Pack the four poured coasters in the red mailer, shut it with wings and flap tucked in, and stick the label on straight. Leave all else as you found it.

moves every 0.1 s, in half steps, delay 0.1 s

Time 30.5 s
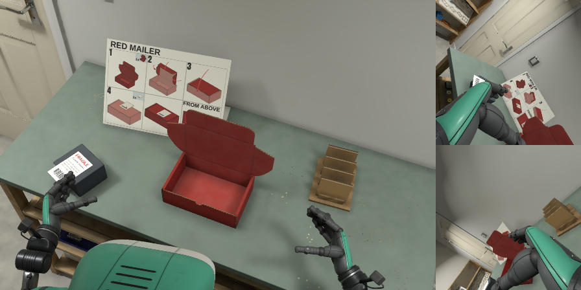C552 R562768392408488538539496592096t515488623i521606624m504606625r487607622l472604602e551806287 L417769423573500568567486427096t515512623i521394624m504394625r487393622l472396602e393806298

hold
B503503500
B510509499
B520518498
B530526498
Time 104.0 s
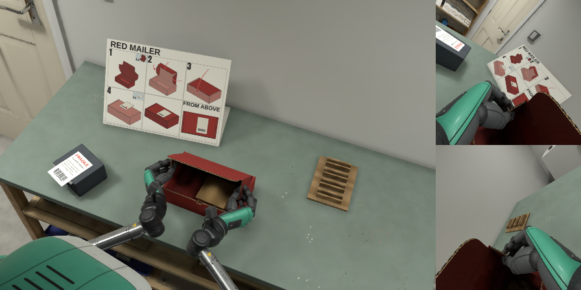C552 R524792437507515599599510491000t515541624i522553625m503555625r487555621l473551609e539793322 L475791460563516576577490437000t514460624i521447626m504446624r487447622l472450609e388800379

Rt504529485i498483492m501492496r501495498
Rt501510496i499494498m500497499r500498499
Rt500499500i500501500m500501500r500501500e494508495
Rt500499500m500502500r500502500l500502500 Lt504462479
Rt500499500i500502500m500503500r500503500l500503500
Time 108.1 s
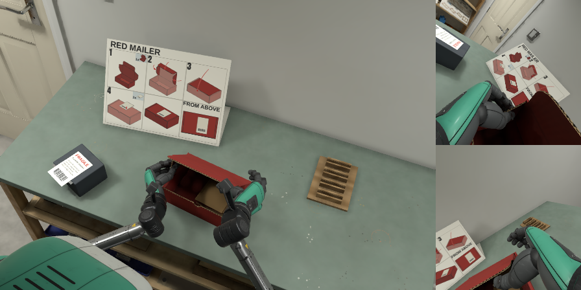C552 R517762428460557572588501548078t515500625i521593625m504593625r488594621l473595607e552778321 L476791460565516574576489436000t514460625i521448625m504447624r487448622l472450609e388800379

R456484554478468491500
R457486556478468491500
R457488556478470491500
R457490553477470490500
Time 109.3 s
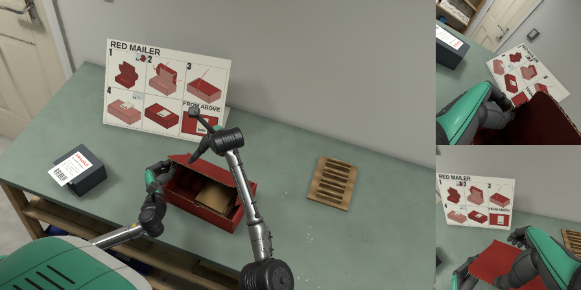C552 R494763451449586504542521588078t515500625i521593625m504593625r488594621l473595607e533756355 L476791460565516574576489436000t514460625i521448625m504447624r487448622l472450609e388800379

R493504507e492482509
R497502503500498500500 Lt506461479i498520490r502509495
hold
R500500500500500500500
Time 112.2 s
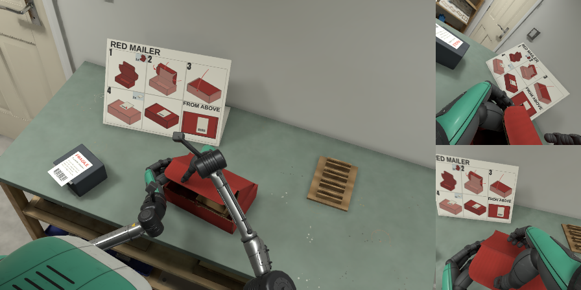C552 R489780446455589510547514587079t514500624i521593625m504593625r488594621l473595607e537765349 L476791460565516574576489436004t513464625i522446625m504444624r487443621l472447609e388801378

Lt501508500i499490500m500492501l501489500
Rt498503500 Lt501503500r501496500l501493500
Rt499503500 Ll500498500
hold
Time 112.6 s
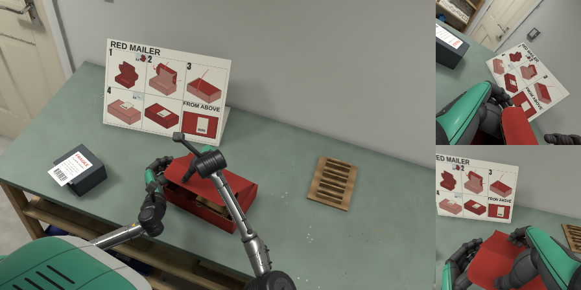C552 R489780446455589510547514587079t513499624i521593625m504593625r488594621l473595607e537765349 L476791460565516574576488436024t515473624i521434625m504434625r488433621l473431609e388801378

Le504504493
Rt499503500
Rt500504500 L497498500e504508490
hold
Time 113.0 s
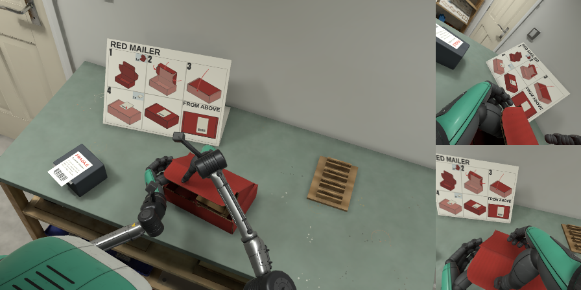C552 R489780446455589510547514587079t514499624i521593625m504593625r488594621l473595607e537765349 L476791460565516574576489436024t515473624i521434625m504434625r488433621l472431609e389802377

L499500501
L497498503
Rt500503500 L494498500
L493498493
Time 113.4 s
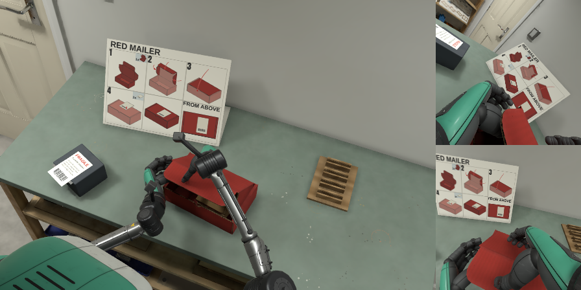C552 R490780446455589510547514587078t514500624i521593625m504593625r488594621l473595607e537765349 L475791461565516574576488436024t515473624i521434625m504434625r488433621l472431609e389802376

L482500481
Rt500503501 L469500463
Rt500503501 L464504462496506502500
L468512473492514506500
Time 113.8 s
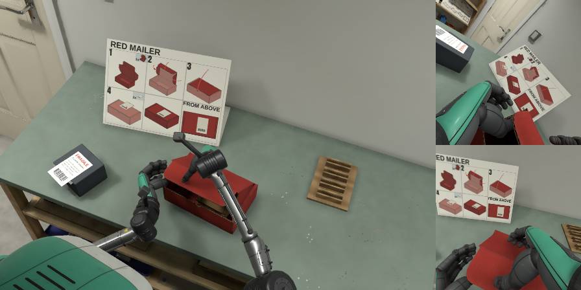C552 R490780446455589510547514587078t515501624i521593625m504593625r488594621l473595607e537765349 L470792454566517573575488435024t515473624i521434625m504434625r488433621l472431609e382804373

L476520491486522509500
L480524504481526512500e441474514
L485528511481528512500e444468520
L487528515481528512500
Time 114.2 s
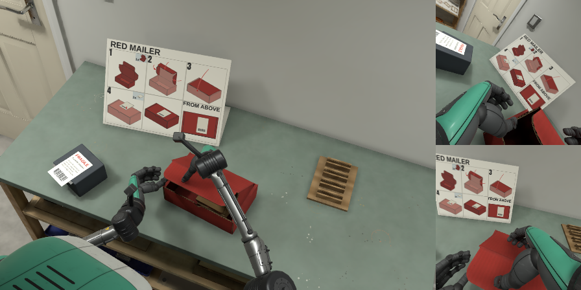C552 R490780446455589510547514587077t515501624i521593625m504593625r488594621l473595607e537765349 L466796453575529560565486425024t515473624i521434625m504434625r488433621l472431609e373801373

L489530512485524511500
Rt501502500 L495530509490516508500
L499530507
L503524506497502500500
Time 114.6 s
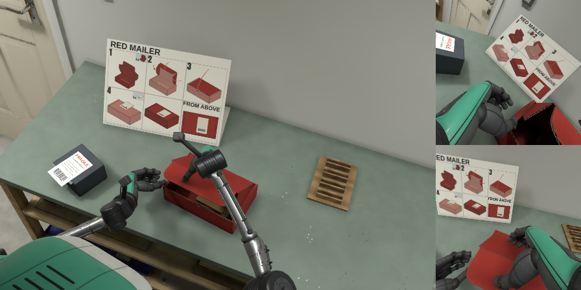C552 R489780446456589510547514587077t515501624i521593625m504593625r488594621l473595607e537765349 L465803455581538545554482418024t515473624i521434625m504434625r488433621l472431609e365796376

L503516503
hold
Rt500501501 Lt496500500
hold
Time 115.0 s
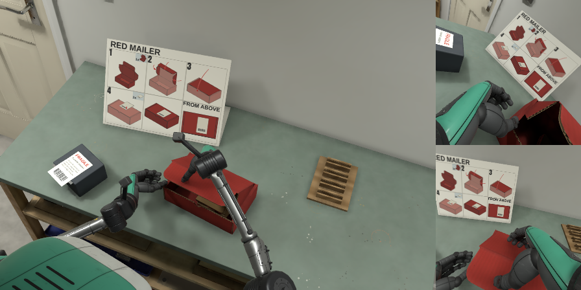C552 R489780446456589510547514587077t515501624i521593625m504593625r488594621l473595607e537765349 L465805455581538545554481418024t519473624i521434625m504434625r488433621l472431609e365796375

Lt494500500
R498506496507502495500t500506500i500493501m500495500r500494500l500497501
R495516482518504489500t500509499i500487500m500489500r500488500l500492502 Lt493499500
R493522478529504483500i500488500m500488500r500488500l500491502 Lt493499500
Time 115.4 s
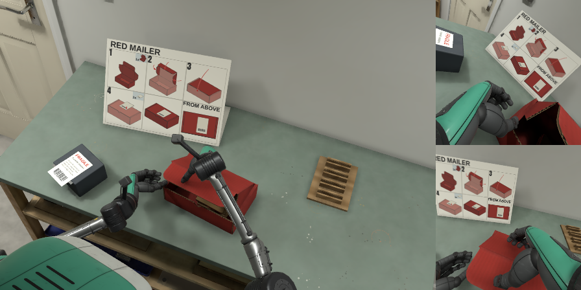C552 R489781445459590516548507587068t516504625i521587626m504588625r488588621l473591608e539767347 L465805455581537545554481418024t518473624i521434625m504434625r488433621l472431609e365796375

R495520485534502480500t499510500i500491500m500489500r500494500l500492501 L501506501t492499500
R498518493534500480500t499505500m500495500r500495500l500495500e520522467
R499518499534500480500t498505500i500497500m500497500r500496500l500495500e517520469 Lt492499500
R500518500534500480500t498504500 Lt491499499
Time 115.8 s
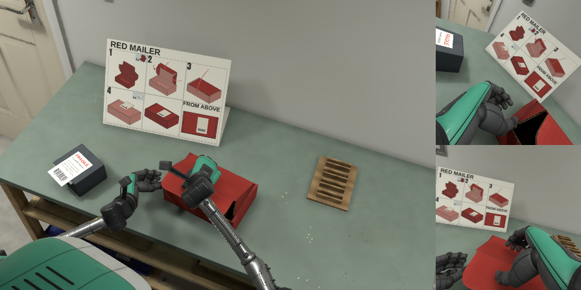C552 R488784443471588538548479585053t517510624i521578626m504579625r488579621l473582609e543772340 L465804455581537545554481418024t517473625i521434625m504434625r488433621l472431609e365796375

R501518501534500480500t498505500m500499500
R503518503534500480500t499505500 L501510501
R502518504532500480500t499503500i500498500m500499500 Lt491499499
R502518504530500482500t499508499i500495499m500497499 Lt490499499
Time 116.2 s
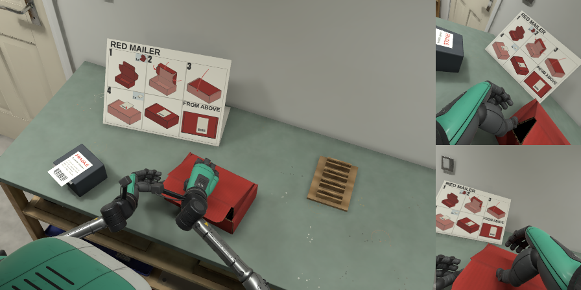C552 R489786444483579558543453577047t517515624i521577625m504578625r488578621l473580609e544777335 L465804455581537545554481418024t517473625i521434625m504434625r488433621l472431609e365796375

R503516506528500485500t498501500i500501500m500500499
R505516507517500491500i500502500m500501500
R509518514503500497500 Lt489500499
R511520518496500502500t497503500e500494506 L499512501
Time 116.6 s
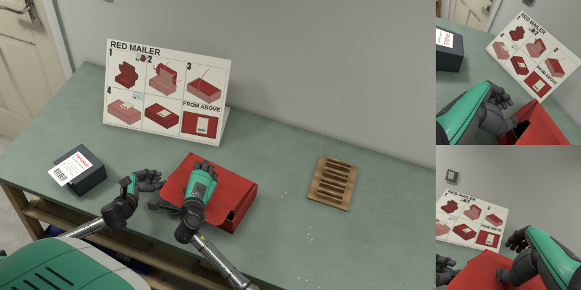C552 R489788444487573568540441571049t517513625i521577625m504577625r488578621l473580609e543781332 L465804455581537545554481418023t517472624i521434625m504434625r488433621l472431609e365796375

R509518517493502505500
R508520510t497508499
R501526501503502497500t497511499 Lt488500499
R498532496t497512499 L499506501
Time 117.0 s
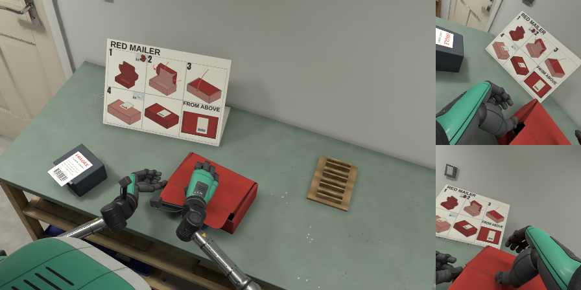C552 R489792445486575565541444572052t516510624i521577625m504578625r488578621l473580609e543781332 L465804455581537545554481418024t517472625i521434625m504434625r488433621l472431609e365796375

R498530493501500499500t497513499 L499494501
R498526493497500503500t497512499 L499484501t488500498
R497520489492502506500t497510499 L499480501500500503500
R495516487483502509500 L494480500t495500499e493488510
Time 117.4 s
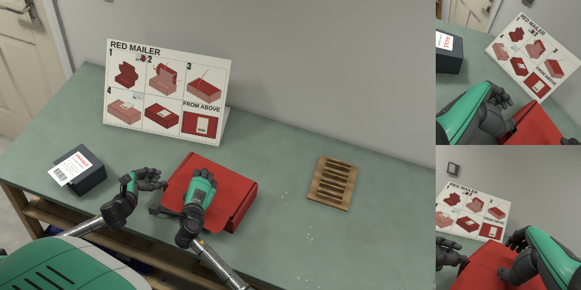C552 R488796443485575564541446573043t515520624i521577625m504578625r488578621l473580609e543783331 L465802455581538545554481418024t507473624i521434625m504434625r488433621l472431609e365796376

R492512488478500512500t498502500 L487482502t503500501
R492512490477500514500t499498500 L486486501t509500501
R494512492472500515500t500495501e503484514 Lt509500501
R498512496474500514500t500493501e503482514
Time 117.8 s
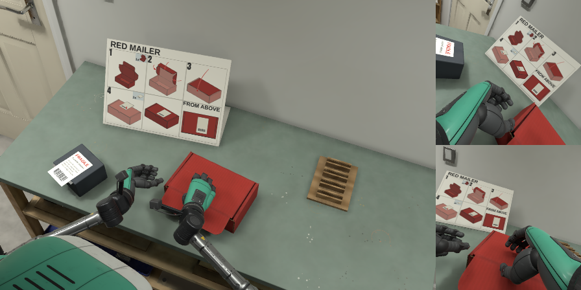C552 R487800440478583551546462580037t513525623i521577625m504578625r488578621l473580609e542782332 L462799456581538545554481418024t511473624i521434625m504434625r488433621l472431609e363794377

R500510500478500512500t500493501 Lt503500500
R501510501486500509500t500493501
R500510500492500506500t500494500
R501508499t500495500
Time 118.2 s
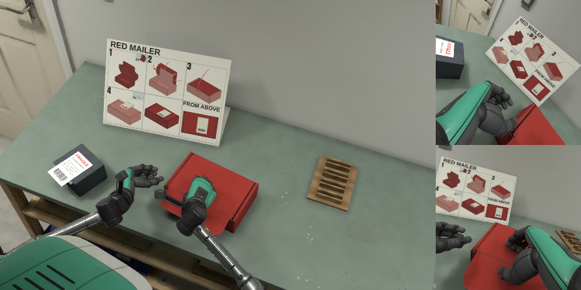C552 R486802440472587539548477585045t514518624i521577625m504578625r488578621l473580609e542780334 L463799456581538545554481418024t515473624i521434625m504434625r488433621l472431609e363794377

R500506500497500500500t501499500
R500506500t501501500
hold
hold
R500504500t500494500i500506500m500506500r499505501l500506500 L507508501
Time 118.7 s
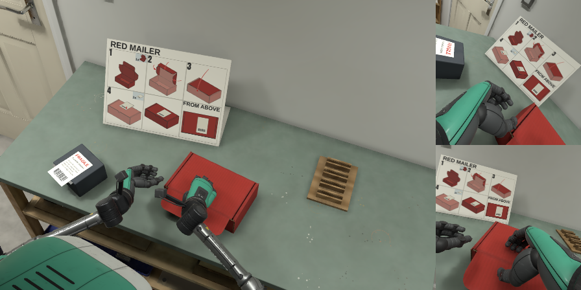C552 R486802439472588538548478585046t515516624i521577625m504578625r488579621l473580609e542779334 L462799455581538545554481418024t515472624i521434625m504434625r488433621l472431609e363794377

R500502500t500489500i500512500m500511500r498511501l500509500 L514516502
R501500499499500501500t500485500i500515500m500515500r498517500l500511498 L514522502
R500498497497500503500m500510500r499516500 L509524502
R497494494r500509499l500505498 L504524501
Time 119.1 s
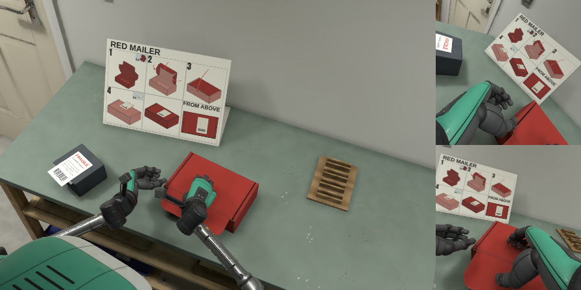C552 R486802439471588538548479585072t515504624i521591625m504591625r486592622l473590609e542779334 L465803456581538545554481418024t515472624i521434625m504434625r488433621l472431609e365795377

R497492492499500501500r501500500 L500516500
R497494492497500503500r501497500 L499512499
R497496492r501497500 Lt497500500
R498496493496500502500 Lt495500500
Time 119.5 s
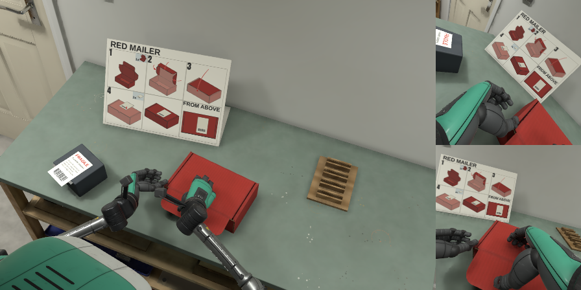C552 R485801437469588536549482586078t515500624i521593625m504593625r487595622l473594608e543779334 L465805456581538545554481418024t519473624i521434625m504434625r488433621l472431609e366796375

R498496493r500499500 Lt494500500
R497496494 Lt493500500
R497498494 Lt492500500
R498506496510500495500 Lt491500500
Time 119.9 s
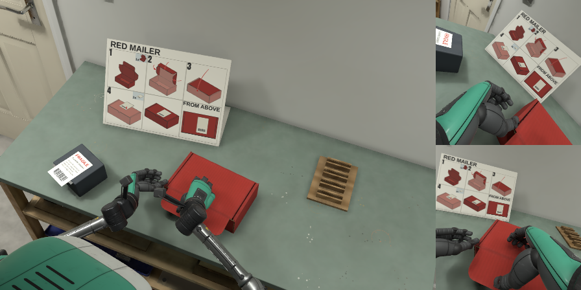C552 R485800436469589535549483586078t515500624i521593625m504593625r488594622l473594608e543779334 L465805456581538545554481418024t519473624i521434625m504434625r488433621l472431609e366796375

R498512496521500489500 Lt491500500
R498518496526500483500 Lt490500500
R497516497526498483500e502516480
R499514499523498486500e502514483 Lt490500499
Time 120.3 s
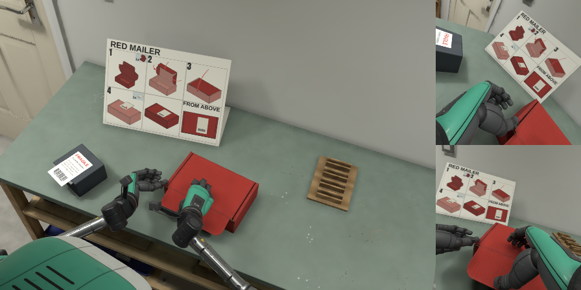C552 R485802435477585547547467582078t515500624i521593625m504593625r487594622l473594608e543782331 L465805456581537545554481418024t518473625i521434625m504434625r488433621l472431609e366796375

R500510500521500489500e499514486 Lt489500499
R499510501518500489500t500501500
R502510504518500489500 Lt488500499
R503508508518500489500
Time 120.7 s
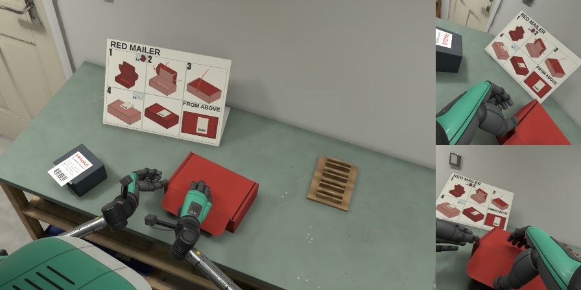C552 R485804435483579559543451576079t515499624i521593625m504593625r487594622l473594608e543785328 L465804456581537545554481418024t517472625i521434625m504434625r488433621l472431609e366796376

R506506511517500491500 Lt488500499
R506500514512500492500t500503501
R509496517t499505501
R511488518500502500500 L499510501t487501499
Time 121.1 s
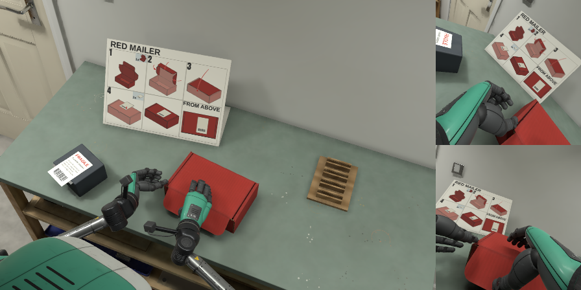C552 R486804438487573567539442571082t516496624i521593625m504593625r487594622l473594608e542787326 L465804456581537545554481418023t517472625i521434625m504434625r488433621l472431609e366796376

R511486518496502504500t498508501
R509490514t498508501
Rt498508501
Rt498508500 Lt487500498
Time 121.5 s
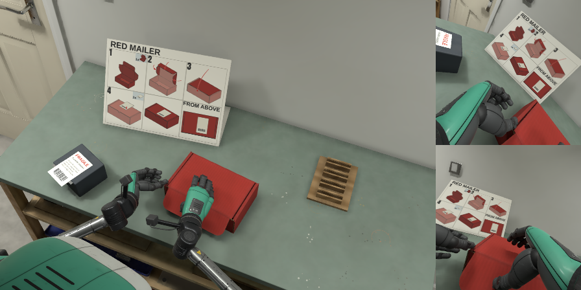C552 R487801439486574566541444572079t516499624i521593625m504593625r487594622l473594608e542785328 L465804456581537545554481418024t516473625i521434625m504434625r488433621l472431609e366796376

hold
R503502506499500499500t497504500i500504500m500504500r500503500l500504498
R501502501496500502500t497496501i500509500m500509500r500509500l500507497
R499504499494502503500t497490500i500509500m500512500r500510500l499510495
R496506496490502505500t497488498i500506500m500509500r500507500
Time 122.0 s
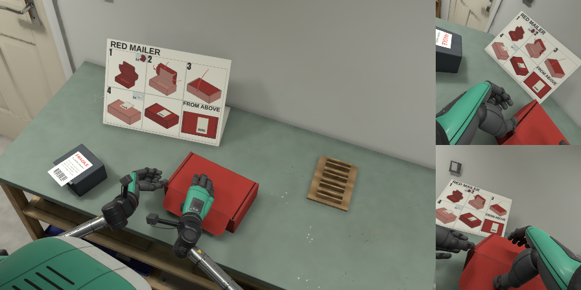C552 R487801439485575564541446573086t516499625i521600625m504599625r487600622l473597606e543785328 L465804456581537545554481418024t515473624i521434625m504434625r488433621l472431609e366796376

R493506493489500506500t498490497i500504499r500505500l499505497 Lt487500499
R491502492489500506500t498492497e502492507
R491502492489500506500e502492507
R490502493489500506500t500497498e499494507 L499512499
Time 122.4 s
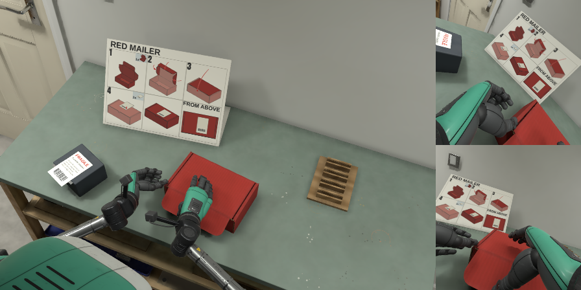C552 R485802437482579558544453577096t513486622i521606624m504606625r487607622l472601604e543784329 L465804456581537545554481418024t515473624i521434625m504434625r488433621l472431609e366796376

R491502492489502506500t501499499 Lt487500498
R491502492489502506500t502501501
R491502492489500506500t501503502
R491502492489500506500t501503502
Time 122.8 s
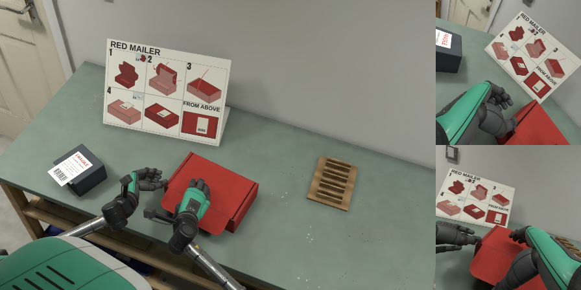C552 R483803435479583551546463580096t515486622i521606624m504606625r487607622l472601604e542784330 L465804456581537545554481418024t515473624i521434625m504434625r488433621l472431609e366796376

R493502493492500506500
Lt486500499
hold
hold
hold
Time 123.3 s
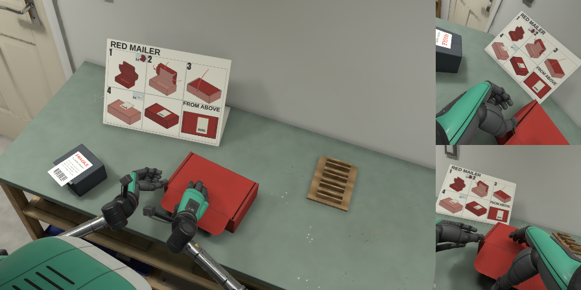C552 R482803434476585548547467582096t515488623i521606624m504606625r487607622l472601604e542784330 L465804456581537545554481418024t515473624i521434625m504434625r488433621l472431609e366796376

hold
Lt487500498
R500500503
hold
R500500503 Lt488501499
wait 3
R501504501507500495500
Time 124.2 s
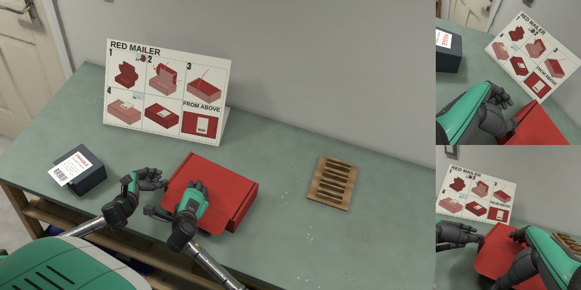C552 R482803434477585548547467582096t515488623i521606624m504606625r487607622l472601604e542784331 L465804456581537545554481418024t515473624i521434625m504434625r488433621l472431609e366796376

R501510501514500491500
R501512501516498488500 Lt489501499
R502508504519498488500
R503504506518500489500
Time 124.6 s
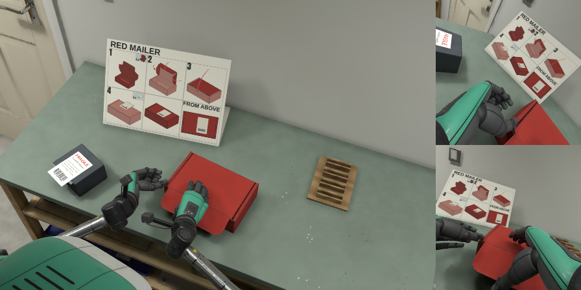C552 R482805435481581556544456578096t515488623i521606624m504606625r487607622l472601604e542785329 L465804456581537545554481418024t515473624i521434625m504434625r488433621l472431609e366796376

R505498507517502491500e500502497
R506490511510502492500e502494507
R509482517500504494500e499490516
R511478521493506493500 Lt489501499
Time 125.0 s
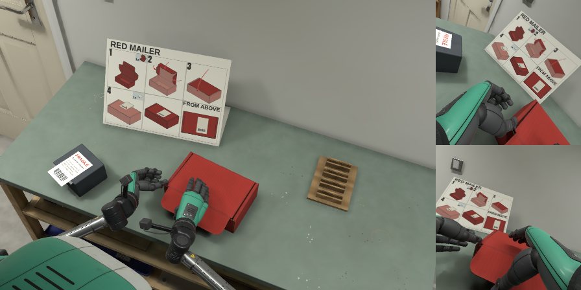C552 R483803437487577563542447573096t516484622i521606624m504606625r487607622l472601604e541786329 L465804456581537545554481418024t516473624i521434625m504434625r488433621l472431609e366796376

R514476523488506495500t499505502
R517478529483508495500 Lt490501500
R520480532480510495500t499509503
R520484534474510496500t499511504
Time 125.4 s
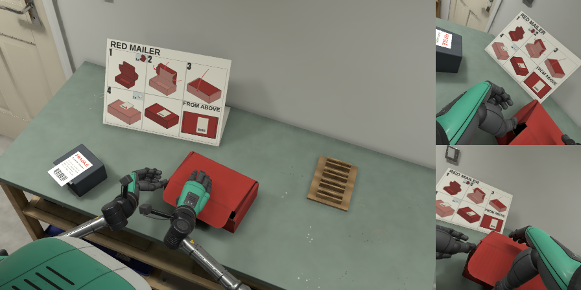C552 R486799440493583556543452576096t515482621i521606624m504606625r487607622l472601604e540783334 L465804456581537545554481418024t515473625i521434625m504434625r488433621l472431609e366796376

R520486534473508497500t500510503 Lt491500499
R517490535473506500500t502508503
R516492530476504505500t503507502
R509496519485502505500t503504502 Lt490502499
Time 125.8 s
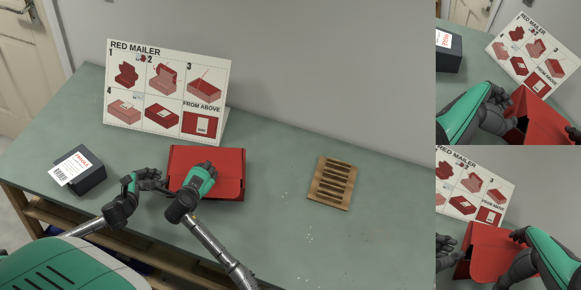C552 R490797447496592540547467582096t513491624i521606624m504606625r487607622l472601604e536777342 L465804456581537545554481418023t516471624i521434625m504434625r488433621l472431609e366796376

Rt503502501
Rt503499500 Lt490502499
Rt502498499
Rt502497499
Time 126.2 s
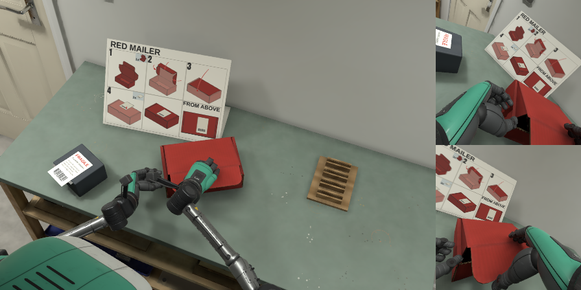C552 R491797448495593535548471583096t516493624i521606624m504606625r487607622l472602604e535776345 L465804456581537545554481418023t516472624i521434625m504434625r488433621l472431609e366796376

Rt499496499 Lt490502500
Rt499496499
hold
R500498497t499499500 L499506499t490508499i500494500m500495500r500494500l500495500
R498494490500498500500 L497496497t490516499i500489500m500489500r500489500l500489500
